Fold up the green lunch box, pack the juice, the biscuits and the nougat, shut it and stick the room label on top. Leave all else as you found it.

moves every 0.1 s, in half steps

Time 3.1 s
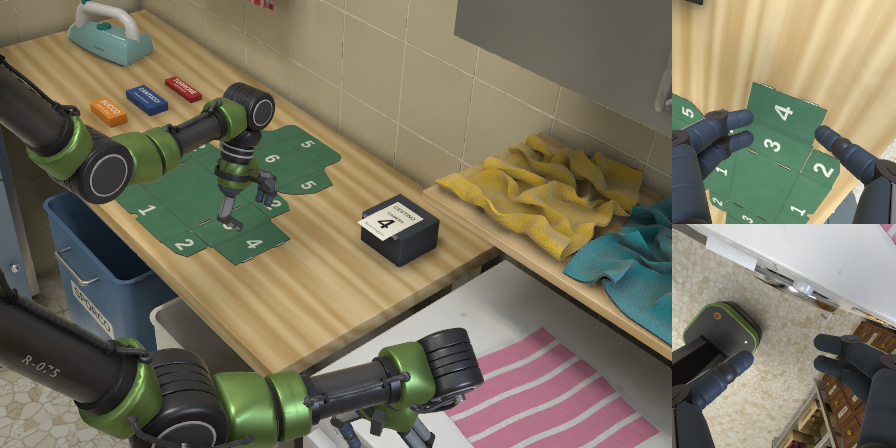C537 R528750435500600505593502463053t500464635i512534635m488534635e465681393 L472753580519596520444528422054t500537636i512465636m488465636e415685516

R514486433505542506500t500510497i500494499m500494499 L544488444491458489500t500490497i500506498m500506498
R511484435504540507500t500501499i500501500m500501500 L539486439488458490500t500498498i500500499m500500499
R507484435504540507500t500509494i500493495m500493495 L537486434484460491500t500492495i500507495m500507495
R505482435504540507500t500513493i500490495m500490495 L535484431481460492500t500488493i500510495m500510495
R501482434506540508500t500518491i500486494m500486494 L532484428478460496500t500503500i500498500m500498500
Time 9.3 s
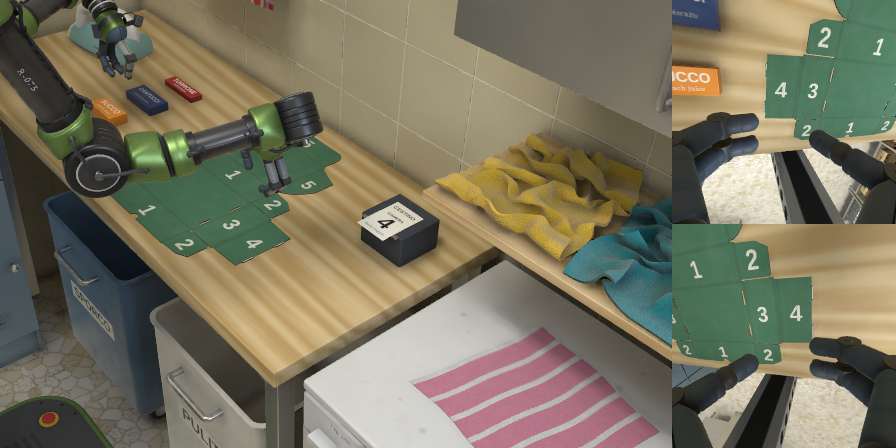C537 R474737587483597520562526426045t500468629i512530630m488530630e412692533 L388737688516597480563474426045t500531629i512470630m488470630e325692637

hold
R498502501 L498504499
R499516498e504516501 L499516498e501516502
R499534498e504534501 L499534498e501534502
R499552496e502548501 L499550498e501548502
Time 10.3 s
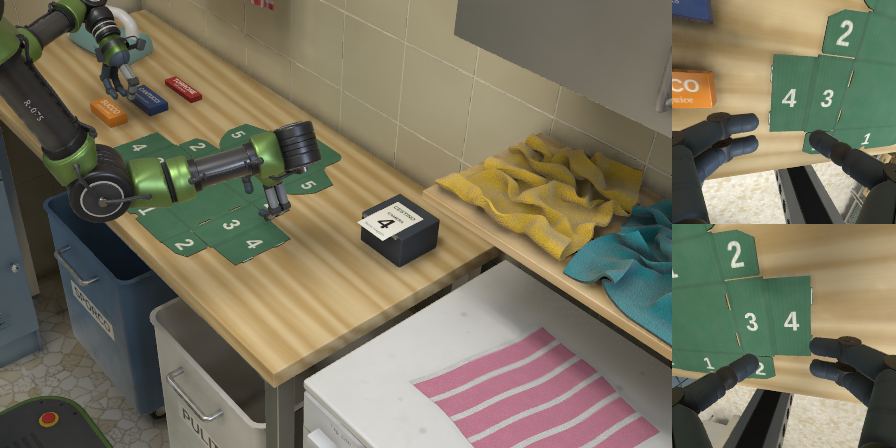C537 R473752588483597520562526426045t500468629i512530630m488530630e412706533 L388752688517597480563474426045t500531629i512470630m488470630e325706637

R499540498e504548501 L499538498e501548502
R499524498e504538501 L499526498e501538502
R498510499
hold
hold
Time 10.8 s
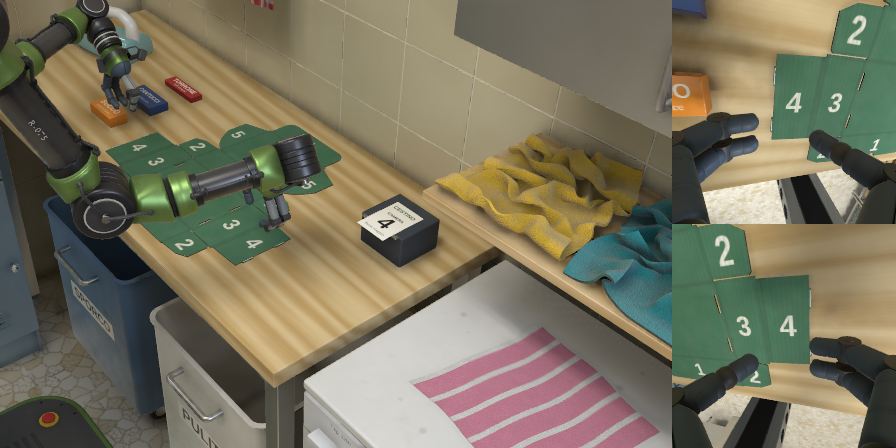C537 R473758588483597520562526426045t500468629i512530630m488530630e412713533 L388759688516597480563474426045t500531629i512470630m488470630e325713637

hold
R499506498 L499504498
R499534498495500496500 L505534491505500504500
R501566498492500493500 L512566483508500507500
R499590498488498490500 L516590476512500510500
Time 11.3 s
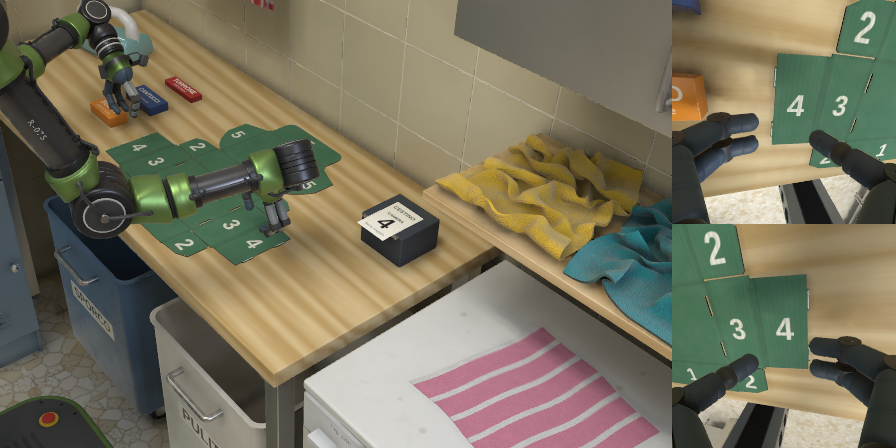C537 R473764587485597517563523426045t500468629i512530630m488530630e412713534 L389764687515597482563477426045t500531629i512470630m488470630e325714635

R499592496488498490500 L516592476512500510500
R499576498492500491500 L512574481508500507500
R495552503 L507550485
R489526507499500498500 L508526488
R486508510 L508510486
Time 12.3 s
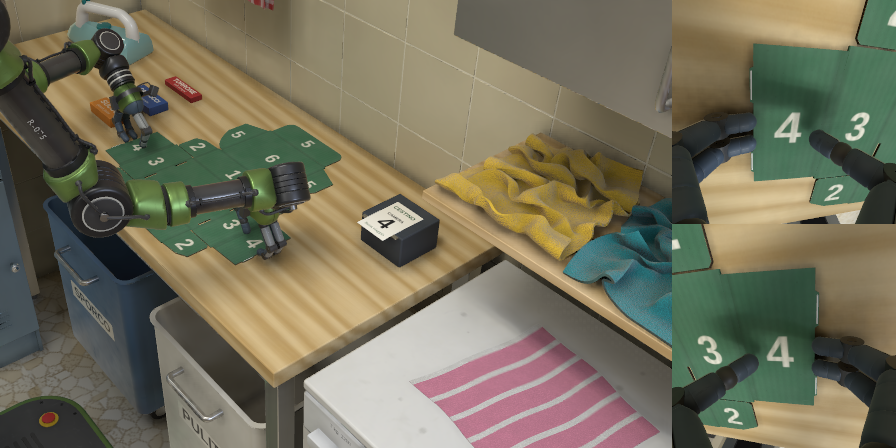C537 R472778590487598516564520426047t500468629i512533631m488533631e411713535 L394778681513598485564480426047t500531629i512467631m488467631e326714633

R489452509521500519500i500497500m500497500 L508452488479500481500
R483450516521500519500i500495500m500495500 L512450481479500481500i500505499m500505499
R477452520521500519500i500493499m500493499 L518452474479500481500i500507499m500507499
R470464529i500490498m500490498 L524464468i500509498m500510498
R464478535i500488498m500488498 L531476459490502493500i500512498m500512498
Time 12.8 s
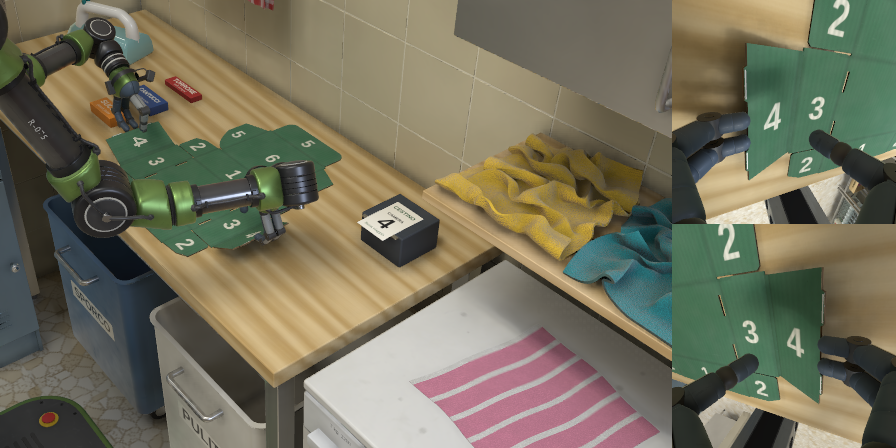C537 R470768592476593529560537429052t500468629i512538632m488538632e413713534 L396768679525593472561463430052t500531629i512462631m488462631e325714634

R461490540505498506500i500486498m500486498 L535490454i500513498m500514498
R460502542i500487499m500487499 L535502454i500513499m500513499
R463512539i500491501m500491501 L531512459i500508502m500509502
R473518527i500498504m500498504 L522516469i500501505m500502505
R493522502i500503506m500503506 L502522492m500495507
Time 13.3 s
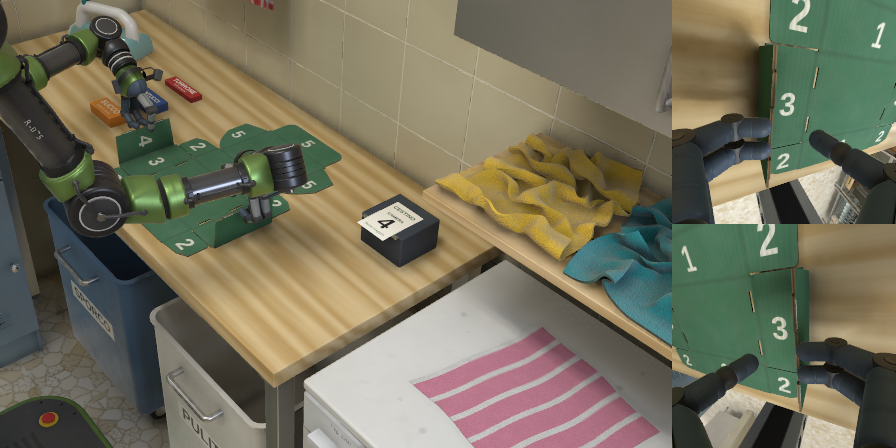C537 R463763600475592530560539430032t500468629i512517624m488517624e410714535 L402763671526592470559461430032t500531629i512483624m488483624e327715631

R515526477i500508507m500508507 L480526517i500491507m500490509
R530524463i500510506m500510505 L468526536i500490504m500490505
R534522458i500509504m500509503 L463522541i500491502m500493501
R533524452i500506501m500507501 L459524540i500493501
R540520458i500502498m500503499 L463520545i500497500m500498499
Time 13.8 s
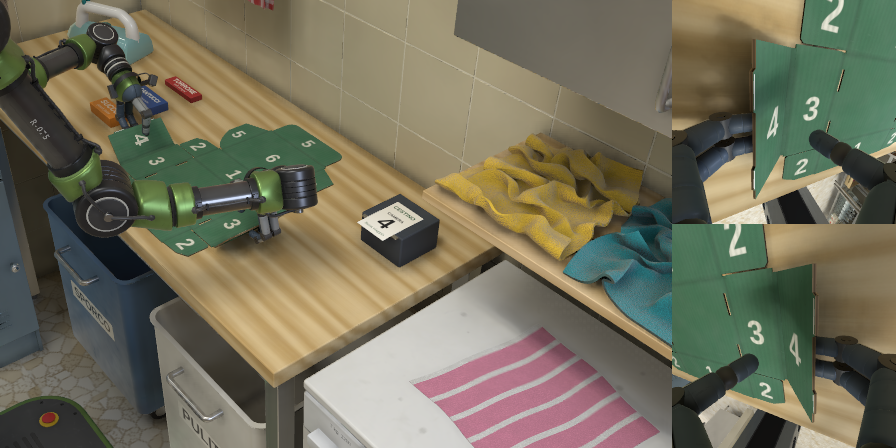C537 R468769594473591531559541431044t500468629i512529633m488529632e413713534 L397769677526591468559459431044t500531629i512470631m488471632e326714635

R559512493 L500510561i500500499m500499499
R577504534499500498500 L545504572502500501500
R589500567494500494500 L581500577507500504500
R584502580488500490500 L595502566514500510500
R550506590482500484500 L596506533520500517500
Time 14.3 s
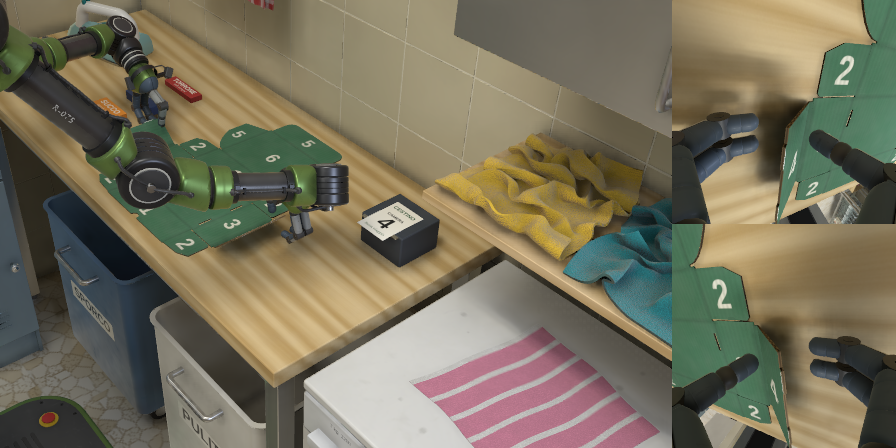C537 R486772600475593528560537429045t500468629i512530631m488531631e433700542 L406772693524593471560463429045t500531629i512469631m488470631e337703651

R506508596479500481500 L596508494523500520500
R461510595477500478500 L585508453524500518500
R442508583479500479500 L570508434522498517500
R451506552486502485500 L544506444515498511500
R474502523
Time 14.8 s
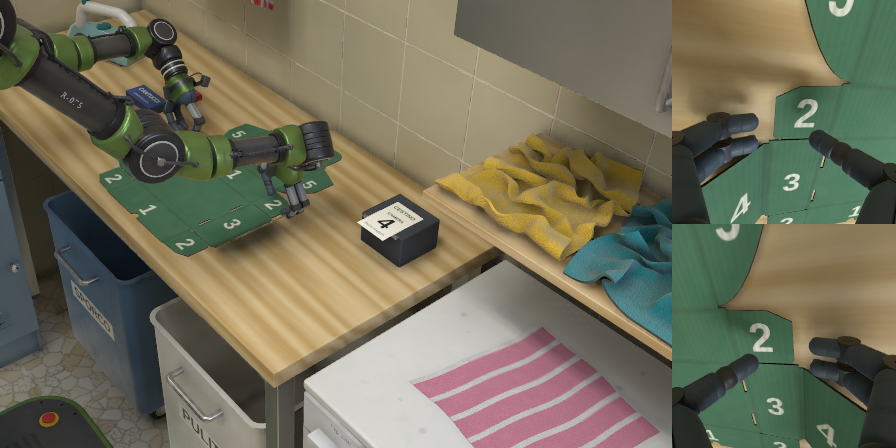C537 R481774619489599512564516425045t500468629i512530631m488531631e429699554 L424774686510599487564483425045t500531629i512469631m488470631e348701647

hold
hold
hold
R498506501 L501506498
R496516505 L501516496
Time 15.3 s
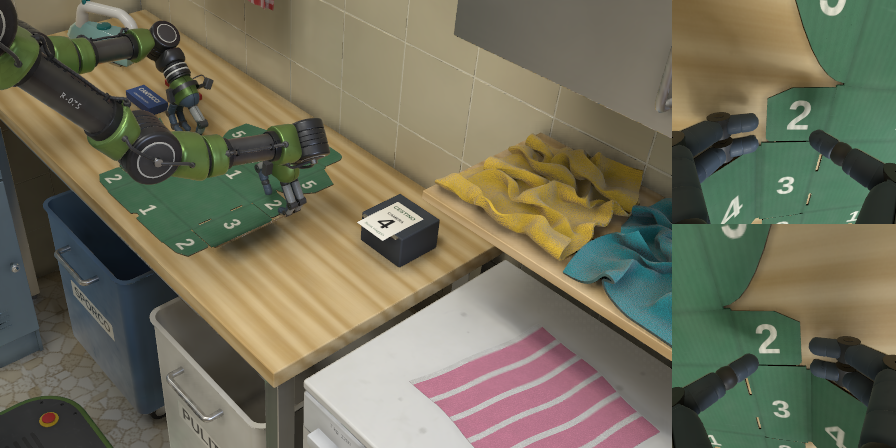C537 R481775620490599512564515424045t500468629i512530631m488531631e428699554 L425775686510599488564484425045t500531629i512469631m488470631e348701646

R496524507 L504524495
R496524507 L504526493
R491518508 L505518489
R486506510 L508508486
R484500510 L508500486
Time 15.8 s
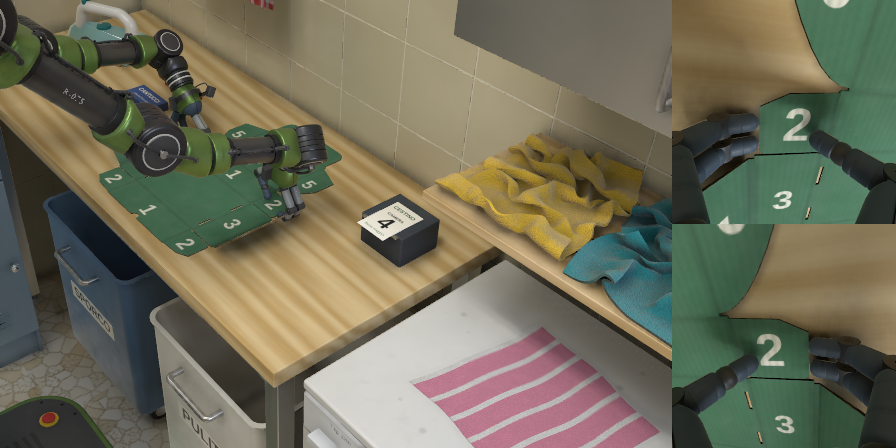C537 R480779622490599512564515424045t500468629i512530630m488531630e429697556 L427779684510599488564484425045t500531629i512470630m488470630e351699647

R488498507502498501500 L506496487
R490488505507498504500m500499500 L503488489494500494500
R490476505512498510500m500497500 L503476490488500490500m500503500
R489462507515500513500 L505462491485500487500i500504499
R487450509517500513500i500494499m500494499 L508448486483502487500i500506499m500506499
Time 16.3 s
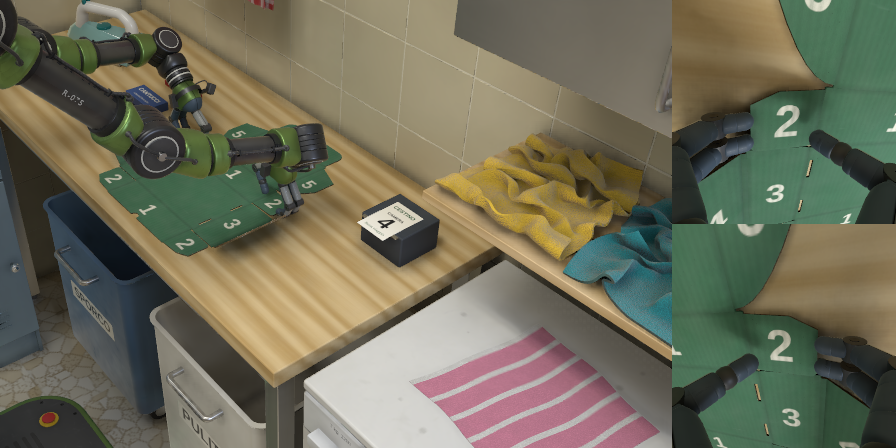C537 R479777624487598516564521426049t500468629i512535632m488535632e429698555 L428777683514598484564479426050t500531629i512465632m488465632e349700647

R481446513516500515500i500492498m500492498 L513446479484502485500i500507498m500508498
R476448518516500515500i500491498m500491498 L516448474484500485500i500509498m500510498
R471454527518498516500i500490498m500490498 L521456467484500485500i500510498
R465464531518498516500i500490498m500490498 L526466462481500486500i500510498m500511498
R462480535519498512500i500491499m500491499 L529480459484502483500i500509499
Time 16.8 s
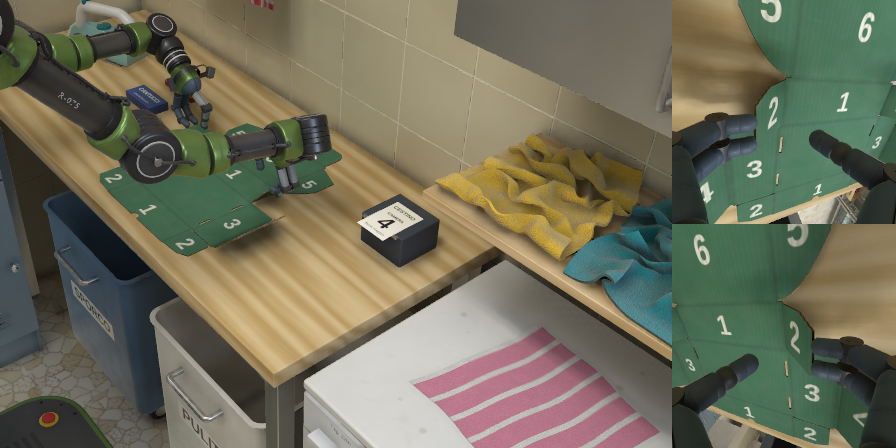C537 R475764628476593529561537430044t500468629i512530629m488530629e428699554 L432764679525593473560463429044t500531629i512471629m488470629e348701646

R460496536523498507500i500494501m500494501 L530496457488502478500m500506501
R460506534524498503500i500499502m500499502 L528506456493502475500i500501502
R460512534526498504500i500503504m500503504 L528512456493502475500i500497504m500497504
R461518532524498503500i500507505m500508506 L525518458494502477500i500493505m500492506
R465514531527498502500i500507502m500508504 L525518459495502475500i500492504m500490506
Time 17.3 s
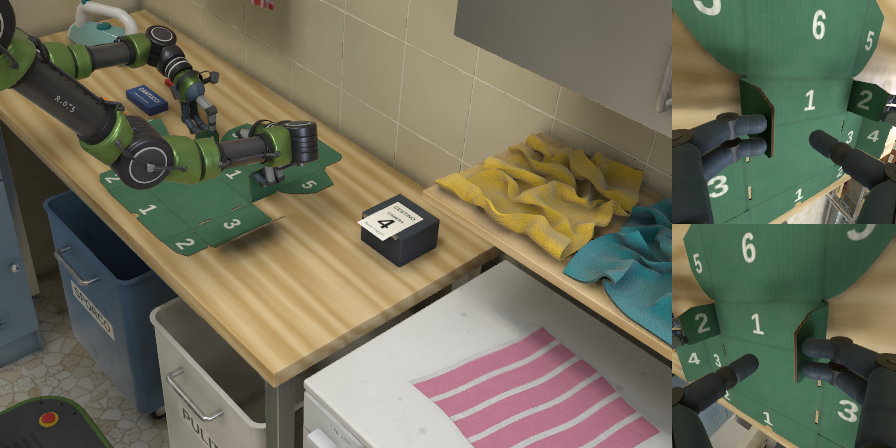C537 R467764637473586544560551438039t500468629i512525630m488525630e424702553 L439764670539586466552449431039t500531629i512475630m488476629e347703643

R467514527527498502500m500507503 L523512465495502474500i500494501m500492503
R468516524527498502500m500505502 L519516466495502474500m500494502
R470522522525498501500i500502500m500504501 L518522468495502475500
R475526522523498501500 L517528472496502478500m500497500
R480528519516498501500 L515528477496502484500
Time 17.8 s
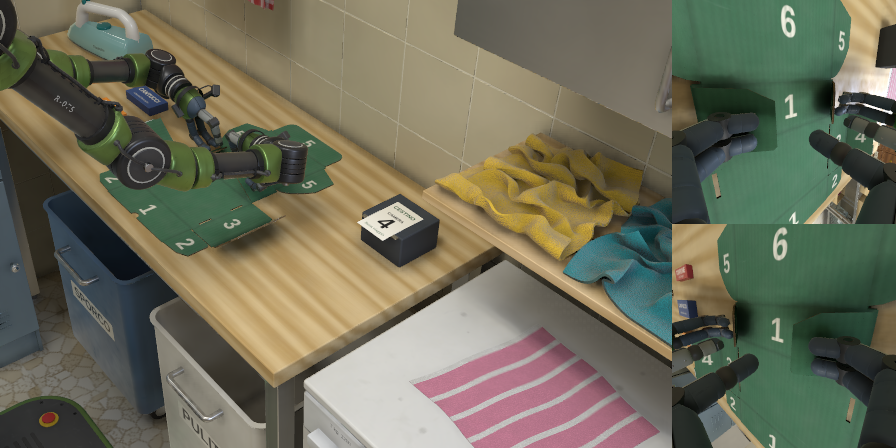C537 R461768643471575559561562451046t500468629i512530631m488532632e424702554 L444768662554576463540438432046t500531629i512470631m488468632e348703642

R486520512m500500499 L511520485m500500499
R496480501 L502480494
R505438489m500499499 L489438507m500501499
R518414470m500499499 L472414523
R525414453498500499500 L457414533502500501500m500501499
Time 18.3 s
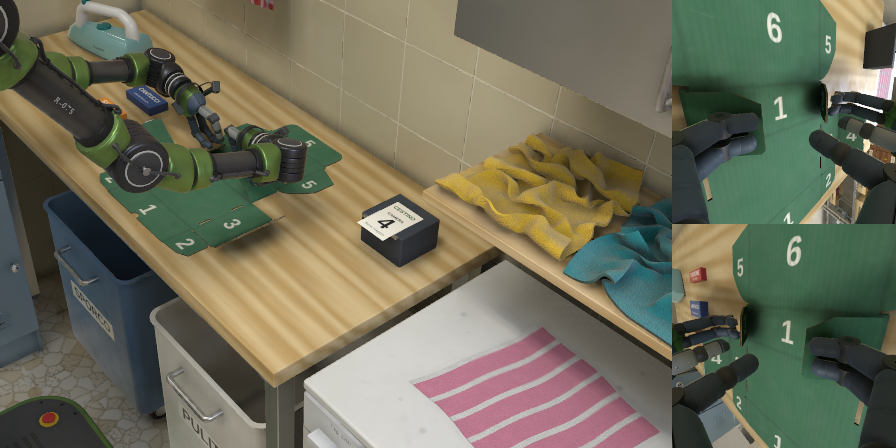C537 R461764644471573562561564453045t500468629i512530631m488532631e421704552 L445764662556573462537436432046t500531629i512470631m488468631e345705640

R520438429490502497500 L432438530504500507500m500501499
R506464410483502495500m500499500 L413464519508498515500m500501500
R490484397477502493500 L396484506510498522500m500501500
R479490391475502492500 L389490495511496524500
R469496390473502492500 L388496485511496524500
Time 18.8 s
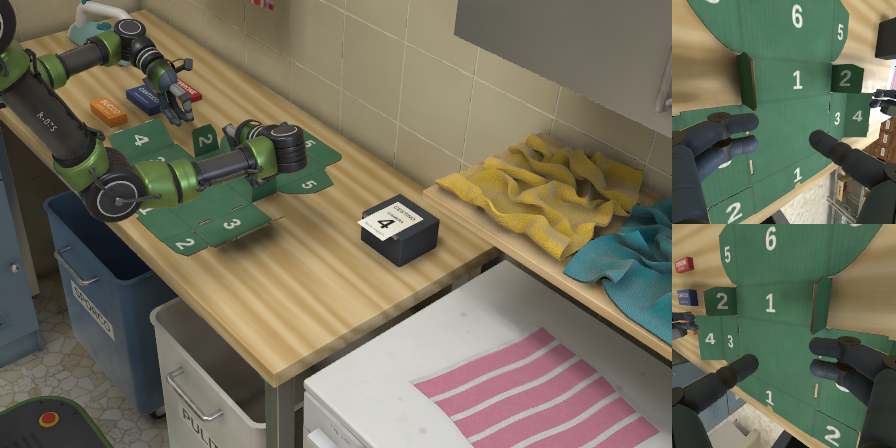C537 R462754623475582552563555444045t500468629i512530631m488531631e412712540 L425754667548582468545446429045t500531629i512470631m488469630e332713633

R462502392473502492500 L389502475511498524500
R454508398475502492500 L393508466511498524500
R446514402475502492500 L396514458510498524500
R440520407477502493500 L399520453510498524500
R436528409475502492500 L402528450510498524500
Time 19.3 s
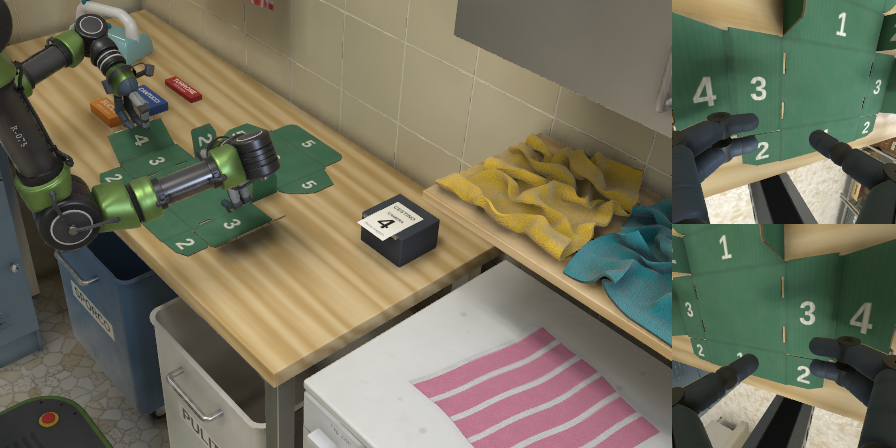C537 R452756600482592536564539434045t500468629i512530631m488531631e396718530 L400756660532592476556461426045t500531629i512470631m488469630e318719619

R438542423473504492500 L413542451513498525500
R443556439469504491500 L428558455515496527500
R458576460469504491500 L454576465512496529500
R473584477473502492500 L475582478511498524500
R488562490 L491562489507500517500
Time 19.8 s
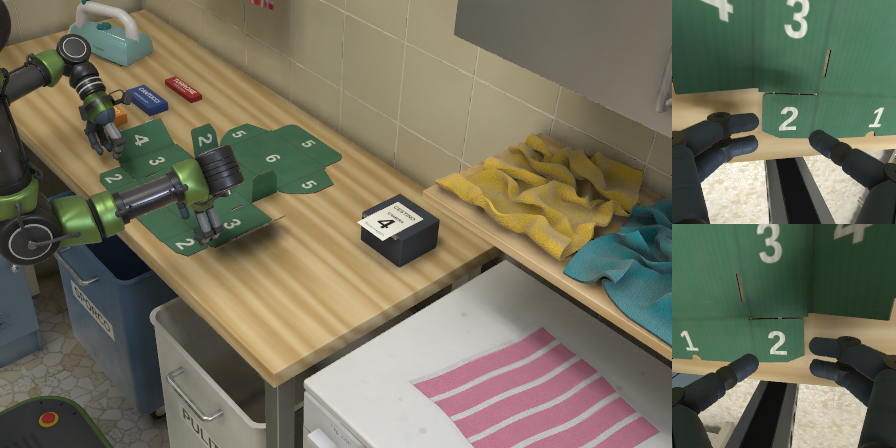C537 R440770586489598515564519426045t500468629i512530631m488531631e383720523 L385770651513598486563481425045t500531629i512470631m488469630e309720608

R497530497492500498500
L499506498
hold
hold
R496510501 L498510499
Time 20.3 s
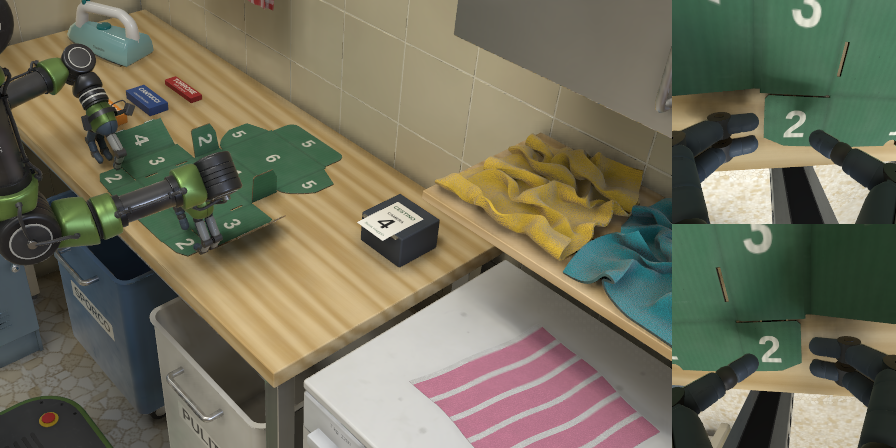C537 R440774586490599512564516425045t500468629i512530631m488531631e382720523 L385774651510599488564485425045t500531629i512470631m488469630e309720607

R495522503 L500522500
R494528505 L502530499
R494526505 L503528497
R491518508 L507518492
R488508511 L508506486
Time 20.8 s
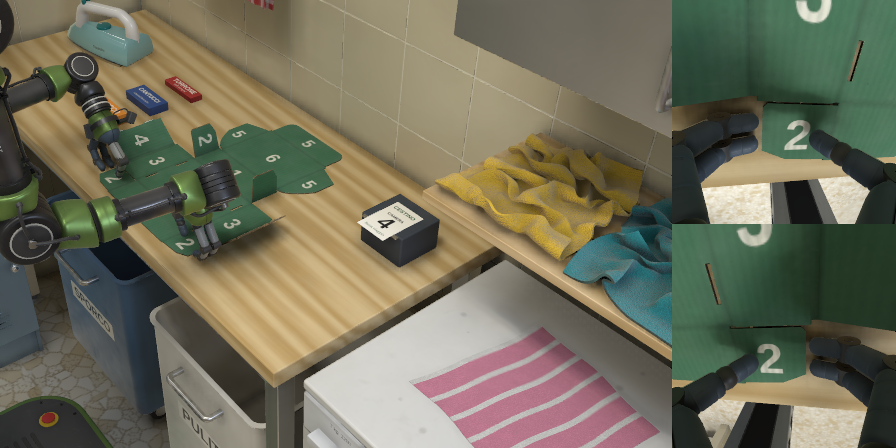C537 R439779587490599512564516425045t500468629i512530631m488531631e382720523 L386779650510599488564485425045t500531629i512470631m488469630e310720608

R488500511 L508500486
R489498507502500501500 L508498488499500498500
R492488506506502506500 L505488491494500494500
R492476506512500510500 L505476491488500490500i500503499m500503500
R492462506515500513500i500495499m500495499 L505462491485500487500i500505499m500505499
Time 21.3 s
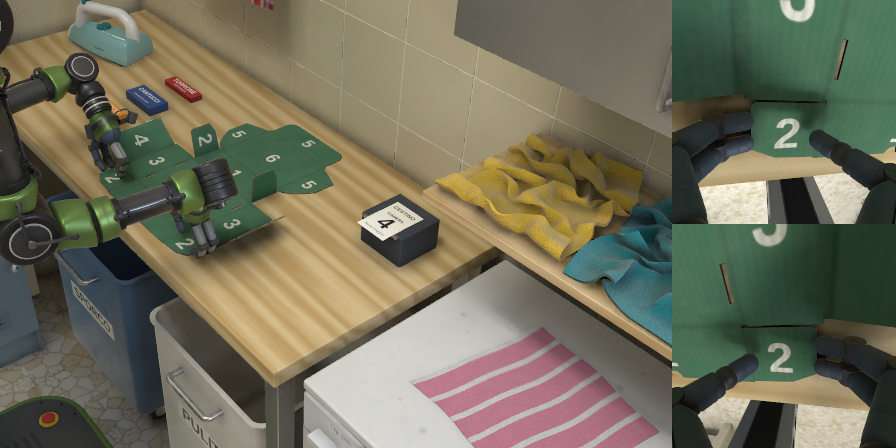C537 R438778589488598514564518425049t500468629i512535632m488535632e382720523 L387778649512598486564482425049t500531629i512465632m488465631e309720607

R489450509517500513500 L508450488483500487500i500506498m500507499
R483446514517500513500i500492498m500492498 L512446483484500485500i500508498
R479448521518500516500i500490498m500490498 L518448476484500485500i500510498m500510498
R473456525518498516500i500489497m500489497 L524456470482500484500i500511497m500511498
R470466531518498516500i500489498m500489498 L527466464482500484500i500511498m500511498
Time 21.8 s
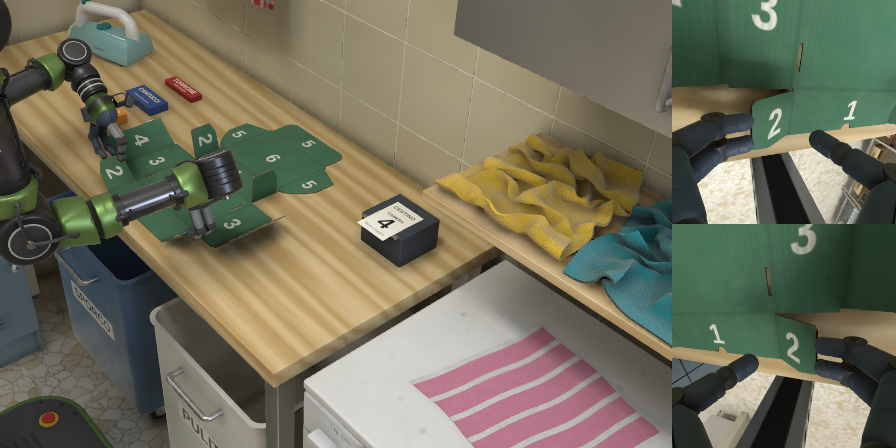C537 R435765592478594527561534428047t500468629i512533630m488533630e383720523 L390766645523594475561466428048t500531629i512467630m488467630e309720608

R464482535519498512500i500490499m500491499 L531482461485502481500i500510499m500510499
R462494536523498507500m500495501 L531496459490502478500m500505501
R462504535526498504500i500499503m500499503 L529504459492502477500i500501502m500501503
R463510533526498504500i500504504m500504505 L529510459495502475500i500496504m500496505
R463516533524498503500i500507505m500508506 L527516460493502475500i500492505m500492506
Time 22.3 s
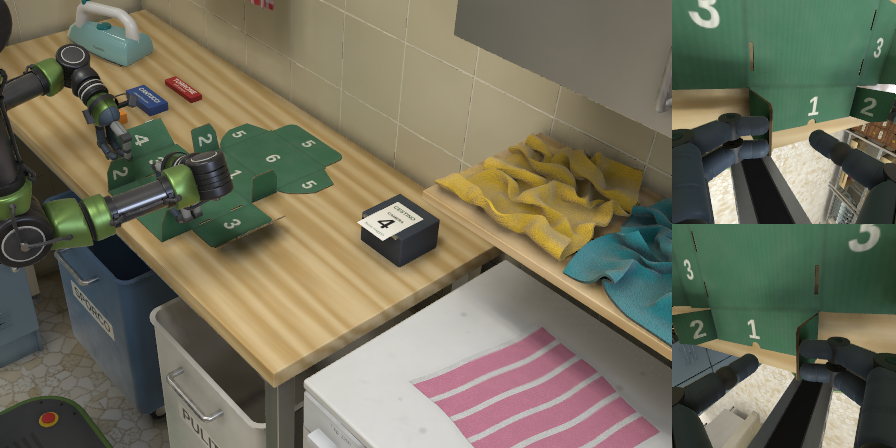C537 R428763600473587541560548436037t500468629i512523629m488523629e379720522 L397763637536587467554452431037t500531629i512477628m488478628e307720605

R467512532525498501500i500507503m500507504 L528512463495502474500i500493503m500492505
R469514528525498501500i500505501m500506502 L523514465495502475500i500495501m500493503
R470518524527498502500m500506502 L521518467495502475500m500494502
R472524523527498502500 L518524468495502475500i500498500
R475528522525498501500m500503500 L517528472497502476500m500497500
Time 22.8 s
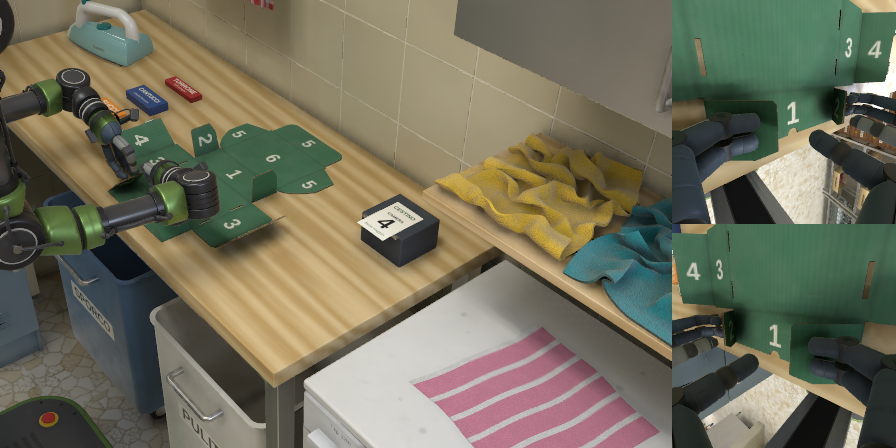C537 R421767607472577557561560448045t500468629i512530631m488531632e376720520 L403767629551578463542440432045t500531629i512470631m488469632e305720603

R480530519 L515528477497502482500
R486520512509500498500 L511520485m500499499
R497480503502500499500m500500499 L501480496m500500499
R507438490 L491438508
R521416473m500499499 L476416524m500501499
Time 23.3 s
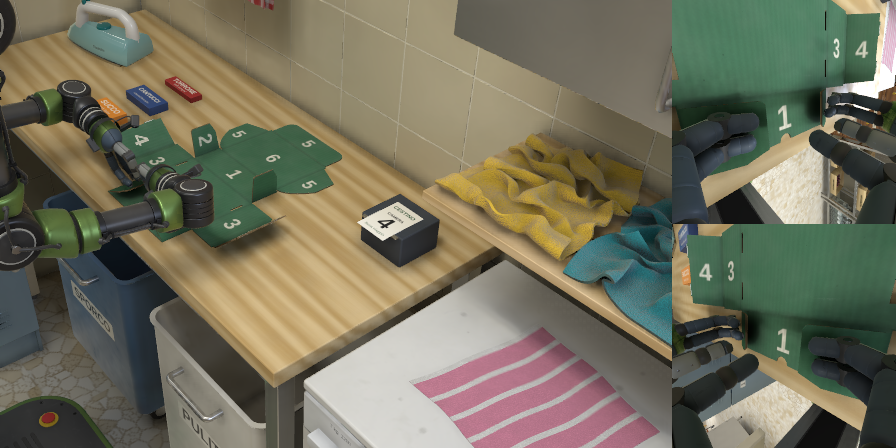C537 R419768610471573562561564453045t500468629i512530631m488532631e376720519 L405768626557573462537436432046t500531629i512470631m488467631e304720602

R531418466498500499500t500498501i500502500m500501500 L463418541t500502501i500498501m500499500
R540444491490504491500 L453436565500492500500
R544472528481506482500t500496503i500504503m500502503 L453454586500484500500t500504504i500495504m500497504
R543490553473508477500m500502503 L455470601500478500500
R537496557472510475500t500496505i500504505m500503505 L457478608499478502500t500504505i500496505m500497505
